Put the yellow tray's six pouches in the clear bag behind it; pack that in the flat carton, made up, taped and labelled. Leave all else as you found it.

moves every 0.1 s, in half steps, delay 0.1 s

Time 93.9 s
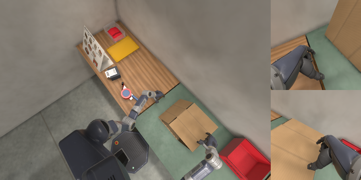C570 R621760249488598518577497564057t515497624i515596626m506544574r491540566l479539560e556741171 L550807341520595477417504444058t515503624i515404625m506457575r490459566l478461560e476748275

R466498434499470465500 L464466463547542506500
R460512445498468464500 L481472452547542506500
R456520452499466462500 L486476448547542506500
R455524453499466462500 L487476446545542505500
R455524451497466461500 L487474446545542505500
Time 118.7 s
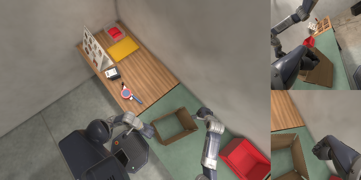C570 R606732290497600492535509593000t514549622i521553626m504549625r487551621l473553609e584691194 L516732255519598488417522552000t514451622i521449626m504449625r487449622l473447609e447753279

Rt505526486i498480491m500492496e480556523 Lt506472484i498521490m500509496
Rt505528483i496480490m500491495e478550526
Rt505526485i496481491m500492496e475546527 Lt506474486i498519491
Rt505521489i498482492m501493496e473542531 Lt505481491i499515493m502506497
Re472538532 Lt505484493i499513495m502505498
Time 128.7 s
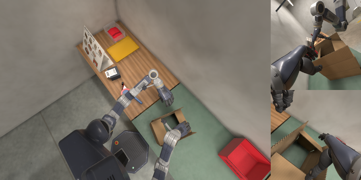C570 R566739267500600500587500549096t515469612i521623612m504624614r487625610l471620589e537746204 L547726312522592468449539577033t530470624i521419626m504424627r487428622l473428609e470727315

Lt524440457i504451476m501436480r496436480l490461486
Lt496448459i503474483r497453480l491460478
Lt486468476i501490492l495474482
Lt490487490i501493493m500490490r499492492l498489490
Lt494496498r499493493l499496495
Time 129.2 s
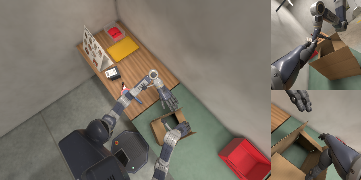C570 R566739267500600500587500549096t515469612i521623612m504624614r487625610l471620589e537746204 L547726312522592468449539577026t559398574i526361602m504354609r483361604l461380589e470727315

R498504496 L498512492497500498500t498499500
R495518493500502500500 L498542480484502491500
R493528489500504500500 L499564474477504484500r500499499
R492532486500504500500 L498570471475504483500r500501500e482542464
R491532488500504500500 L496570470475504483500
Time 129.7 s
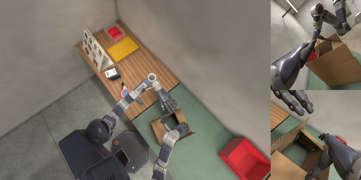C570 R565743266500600500588500548096t515469612i521623612m504624614r487625610l471620589e534748201 L547736307528585456454552572028t556396574i526360601m504347602r482355597l460378585e468733309

R493532489500504500500 L497570473475504483500
R494524490 L498570471474504485500r500499499
R497512494500502500500 L498570471476504486500
R499520497 L498560476482504487500
R498550499 L499540486491502492500
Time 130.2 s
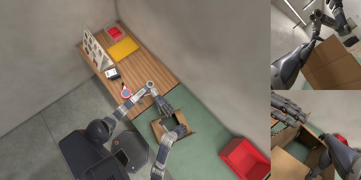C570 R564750264500600500589500545096t515469612i521623612m504624614r487625610l471620589e530751196 L547755299537567436466574558028t556396574i526360601m504347602r482355597l460378585e466742300

R499570497 L500524496
R498566496 L498518499
R498552496 L499516497
R499530497m500499500 L502512492504502505500
R501516498 L506508485510504506500i501500499
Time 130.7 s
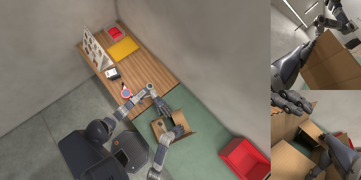C570 R564765264500600500589500545096t515469612i521624612m504625613r487625610l471620589e524754187 L547760298539564434468577556030t556396574i526355595m504347602r482355597l460378585e467742298

L510504476516506509500
L513506466521508512500i502501501
L517510459525510512500i502502502
L520516458529512514500i502503502
Rt500501500 L521526459530514515500i502503502l500501501
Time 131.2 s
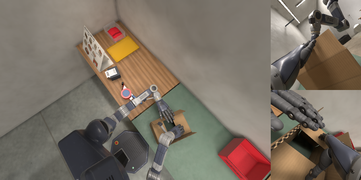C570 R564766264500600500589500545096t515469612i521624612m504624613r487625610l471620589e523754187 L550761292529577442467564569031t556396574i526353593m504347602r482355597l460378585e468742298

Rt500501501 L518530464530512513500i502503502l500501501
L513532473526510511500i502503502
R498480499t500508505i500493505m500493506r500492506l501493507 L507524483520508509500i501502500e508490509
R498436499t500513508i500489508m500489509r500488509l501490509 L503514490l500500501
R498402499i500489508m500488508r500487509l501488510 Li501500498
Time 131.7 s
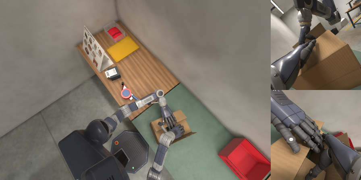C570 R564762264500600500589501545096t515472614i521620615m504622616r487621613l471617592e524754188 L554767286517589457468546583030t556396574i528356596m504347602r482355597l460377584e472740299

R498390499i500489507m500487507r500487507l500489508 Li500500499l500501501
R498402499i500489506m500487504r500486504l500490506 Li499500502r500501501l500501502
R500430496t500502501i500488504m500488503r500487502l500490506 L498502496503500502500
R500450496t500505503i500488503m500490501r500488500
R500456496t500508504i500490501m500487501r500488500e494484538 L499504495l500501501
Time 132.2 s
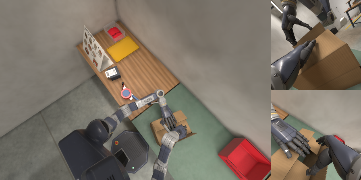C570 R564738264500600500589500545096t515482620i521602625m504601625r487600622l472600604e535748202 L554768286517589458469546583030t556396574i527355595m504347602r482355597l460376584e471740299

R501454498503500499500t500512504i500488500m500488500r500495500l500494503e454488556 L500506496503500502500i499502502l501501502
R500460493503496499500t500513502i500489500m500488500r500491500l500490504e442490552 L500510496507500504500i499502502r500501501
R504468481504486498500t500510501i500490500m500495500r500495500l500490503e472494525 L500514493510500506500i499502503l501502502
R509476473505476496500t500512500i500496500m500495500r500495500l501491502 L501522491515500506500i499503503l501502502
R513486470507470495500t500511500i500496500m500495500r500495500 L502530489518500508500r501501501l500501501
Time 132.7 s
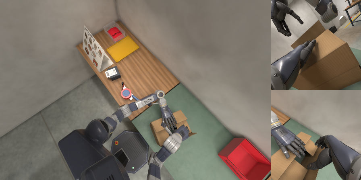C570 R565728262501600503585498552072t515499624i521585626m504586625r487587622l472588609e527744213 L554770285516591462468542585030t556396574i527355595m504347602r482355597l460376584e471740299

R511492469509466496500t500511500i500496500m500495500r500495500l500496500 L502532492517500507500i499503503l501502502
R510496467511466497500t500502500i500498500m500499500r500495500 L500534496510500506500i499502502r500499500
R510498467512466495500t501512499i500492499m500495499r500496500l500497500 L499528497i499502503
R512498468510466494500t500504500i500497500m500497500r500497500 L499516497
R512498468510466494500t500504500i500496500m500496500r500497500l500497500 L498506496503500502500r500502502
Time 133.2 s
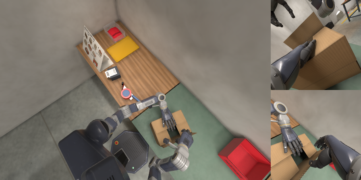C570 R568726254503599512564489576051t515513624i521578625m504580625r487581622l473582610e529748206 L554777284513594469466533588029t556396574i526357598m504347602r482354597l460377585e471741298

R511498465509466496500t500503500i500498500m500499500 L498504499i500501501r500503503
R513500466509466496500t501513498i500493499m500497499r500497500l500497500 L498504499t499500501l500502502
R513500466509466496500t500501500i500499500m499500500 Lr500499498
R512500468511466497500t500509499i500494500m500496500r500496500l500497500 Li500500501l500502503
R512498468511466497500t499498501i500501501m500499501l500499500 Li500500501l500503503
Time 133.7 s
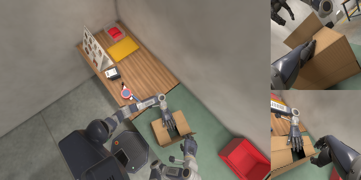C570 R572726245502597522535479591040t515520624i521574625m504577625r487577622l473578610e531749200 L554777284513594470466533588029t556396574i526358598m504347602r482356598l460377585e471741298

R512498468510466494500t500499500r500497500l500497500 Li500501500l500502503
R513500466510466494500t500505500i500497500m500498500e530500469 Lt501501500i500503503
R513500466509466496500t500501500i500498500r500497500l500499500e538502446 Li500505504r500500501
R513500466509466496500t500505499i500496499l499498500e537500440 Lt501500500i500502501l501502502
R512500468509466496500t501512497i500492498m500496499r500497500l499496500e536496442 Lt500499500i500501500l501503503
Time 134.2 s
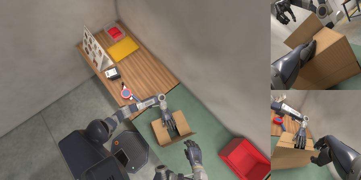C570 R575726236497595532503469595033t515524624i521571626m504574625r487572622l473575610e538749193 L554777284514594469466534588030t556397574i527357598m504347602r482355597l460378587e471741298

R511500469511466497500t500499500i500499500m500499500e533494443 Li500500499l501502502
R510498476508472498500t500505500i500496500m500498500e526492455 Li500500499l500501500
R505498487t499494502i500503501m500499501e513494478 Lt497499500i500500498r500500499
Rt500502500i500499500m500499500e503498495 Lt501500500i500500498l500500499
R496500502500500500500t500496501i500503500m500498500 Lt501500500i500501498r500500499
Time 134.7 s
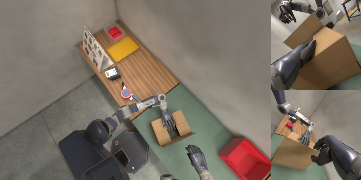C570 R578726230492593536481463591026t515528624i521567625m504571625r487570622l472572610e545748180 L555777284513594469466534588029t555396574i527357597m504347602r482355598l460378586e472741298

Ri500502500 Li500500497
Rt503498501i500505501m500499500 Lt501500500i500502499l500499500
Rt525512498i501522500m500511503r500504501l500501500 Li500500499l500499500
Rt546532487i503544494m500533504r499520502l498508499 Li500501502l500501501
Rt548551470i505562478m500565491r497550494l494522496 Lt501501501i500500502l500503503
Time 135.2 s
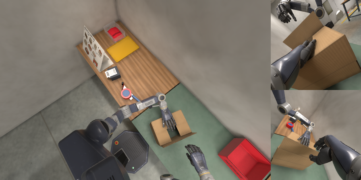C570 R578726231492593536481463591032t530531624i521581626m504575627r487572622l472572610e545748180 L554777284513594470466533588029t557396573i527358596m504347602r482355597l460375583e471741298

Rt525560457i505553471m500563481r496564480l490540485 Lt499501502i500501503
Rt496552460i503528480m500543479r497547480l491538481 Li500500502
Ri501511490m500518487l495525484 Lt498500501i500499500l500502503
Rt487513491i500504496m500510491r499508492 Lt498500501i500499499l500503504
Rt494503499m500507494r499506493l499506493 Li500499498
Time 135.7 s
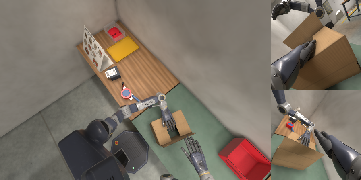C570 R578726231492593536481463591027t559602574i526642599m504647608r483639604l461618591e545748180 L554777284513594470466533588030t556396574i527356597m504347602r482355597l460377584e472741298

R495514501506500501500m500506494r499505494 L498504499503502502500
R487542506517500503500e445526480 L500504496i500501500
R482562511525500505500e419534476 Lt498500501i500501501
R482570511529500505500
R481572512529498505500
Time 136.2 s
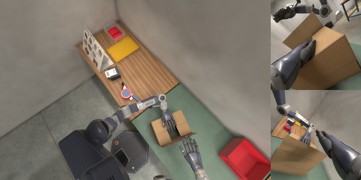C570 R575735233489586549482450585029t556604574i526643597m504654602r482644597l461622585e534753177 L555777284513594470467533589029t555396574i527357596m504347602r482355597l460377585e472741298

R481572512528500507500 L499504497501502503500t497500501
R481572512528500507500 Lt499500501l501503503
R480572514529500505500
R484564512523500504500 Lt501500501
R493546505511500502500 Lt499500501l501502503
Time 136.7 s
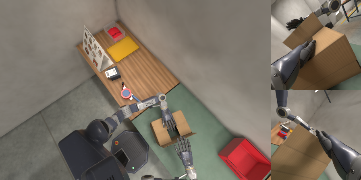C570 R570755238484569571486428567030t556604574i526643597m504654602r482644597l461622585e513756176 L555777284513594469468534589029t554396575i527357596m504347602r482355597l460377585e472740298

R497530501 Lt499500501
R499516502498498499500 Lt500500501
R495504509492496498500 Ll501502502
R492500518486494496500r500499501 Lt501501500
R491502523481494496500i501498503 L497494501
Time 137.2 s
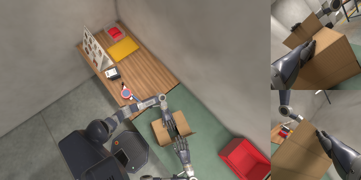C570 R569760240484569570484428567031t556604574i526645594m504654601r482645597l461622585e511756176 L555777284513594469468534588029t555396575i527357596m504347602r482355597l460377585e472740298

R493504524480492495500i501497503m501499501 L495476504t501500500l502502503
R494508522478492494500i500496505 L492456514503500502500
R494516518475492495500l499501500 L486442531l501502502
R495526516473490494500m500498502r500498503l499501500 L483434541l501504504
R498536515472488493500r500498503l500499501 L483428546t501500500
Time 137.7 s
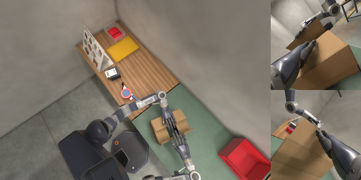C570 R568761244483580557475440576032t556604574i527648591m505655599r482647594l460624584e516756176 L552767288512595470468532589029t556396575i527357597m504347602r482355597l461378587e472739300

R499546513468490491500r500498504l499500500 L483424546l499499499
R498548511468494491500i500494508r500496505 L482420547i500501501l499497496e501466538
R498544508470496492500i500493509m499497504r500495506l500498502 L484434539i500500501
R498540503475498492500i499493508m499499502r500496505 L490468517t499500500l499498498
R498536499481500493500i499495506m500501500r500496504 L497492501
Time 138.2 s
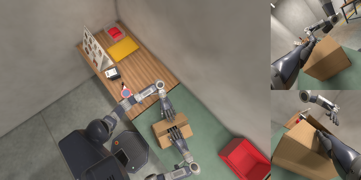C570 R568772248487593535466462586029t556604574i528644596m504652603r483645598l459624584e521755177 L548748301512595471467532589030t557397575i527356597m504347602r482355597l461378586e472732309

R499530497i499496504m500501498 Li500500499
R499524497i499496504r500498502 Li500499498l500500499
Rm500502497 Li500500499l500499498
R500496496i499496503m500501498r500501499
R501478494i499497502r499502498 Li500501501l500499499
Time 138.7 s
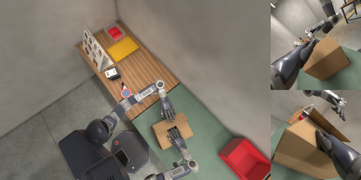C570 R567777248489595530465468588027t556604574i527640601m504653603r483642600l460623585e520755177 L548748300512595470467532589030t556396575i527356596m504347602r482355597l460378586e473731309

R504456489i499499501m500502498l501499501 Ll500499498
R507438481i499502498r500502498 Ll500499499
R507432476i499502498m500502496l500501500 Ll500499498
R508436474m500503496
R507452481i500502498
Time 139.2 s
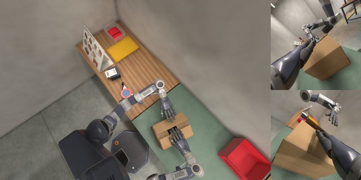C570 R569763244489595530465468588028t556604574i526640600m504653603r482645598l460623585e524755178 L548748300512595470467532589030t556396575i527357597m504347602r482355597l461378586e473731309

R503476490i501503497m500502497l500500499
R499492497m500502497l500501498 Ll499498498
hold
Rm500502497l500501498
Ll500498498
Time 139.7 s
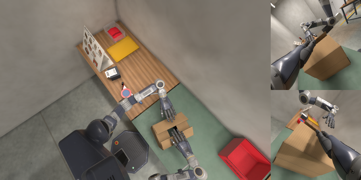C570 R570758242489595529465469588029t556604574i527643597m504653603r482645598l461622586e527754178 L548748300512595470467532589030t556396575i527357597m504347602r482355597l460377585e472731309

hold
Rm500503496l499502498 L497498498
Rm500503497
hold
Rm500503497l500502497
Rl500501498
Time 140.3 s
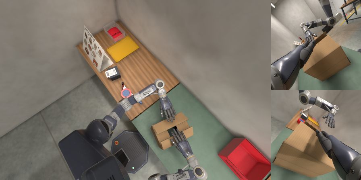C570 R570758242489595529465469588030t556604574i527643597m504654601r482645598l460623585e527754178 L548748300512595470467532589030t556396575i527357597m504347602r482355597l460376585e472731309

R498496499l500500499 L497494501
R498470499l500499501 L492466507500498500500
R498440499 L483438518500496500500e489474531
R498426499 L463450541501486503500e459472543
R498426499 L442480564501478505500e438488531
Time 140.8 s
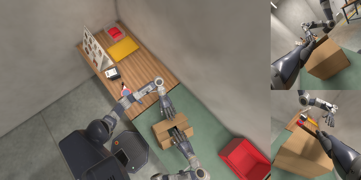C570 R570750242489595529465469588030t556604574i527643597m504654602r482645598l460623585e531754179 L546739304512595471465531588030t556396575i527357597m504347602r482355597l460376585e471729312

R497430505495506504500 L431498575500474504500e432496521
R500438512491514508500e552480507 L429504579500474504500e430496517
R503446515488522514500e553478496 L429504579502474504500e436494514
R503454518485528519500e552476491 L430504577501474505500e434486515
R503460518482532519500e553472489 L430504577501474505500e439482513
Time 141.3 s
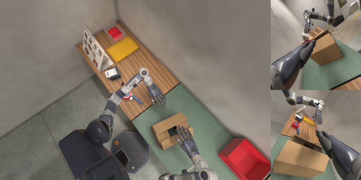C570 R570732245484596523479474594030t556604574i527643597m504654602r483645598l460623585e544748181 L527739326515596475443529577030t556396575i527357597m504347602r482355597l460376585e453727318

R504460521482534519500e556466491 L429504579501474505500e449488508
R504462525482534519500e558462492 L429504579501472505500e460488505
R505464528481534521500e558456496 L431504580501472505500e465486505
R506468534481534521500e551456511 L430504577503474506500e468482507
R506472538482534519500e546456520 L430504577503474506500e470478508
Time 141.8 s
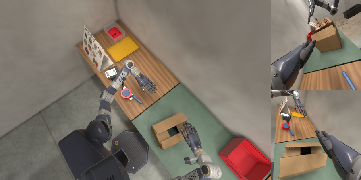C570 R571722252471595512514492599030t556604574i527643597m504654602r483645598l460623585e560738179 L508741349516597480423525559030t556396575i527357597m504347602r482355597l460376585e438723321

R505478542486530517500e543456518 L431502580502474504500e472474512
R506482545487526515500e535458523 L432504578502474504500
R507484548487524515500 L432510574503474506500
R508488551488524514500 L437518570503472506500
R507492555488524514500 L445528563503468506500
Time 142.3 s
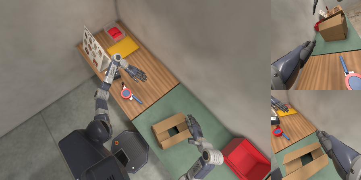C570 R573717265459591507540511591030t556604574i527643597m504654602r483645598l460623585e571726186 L489743371516598486410520538030t556396575i527357597m504347602r482355597l460376585e431717323

R508492558488524514500 L450536554503462506500
R510494559488524514500 L458546545502456508500
R508494558488524514500 L464554539504452509500
R508494558488524514500 L468560535504452509500
R508494558488524514500 L470566531504452509500
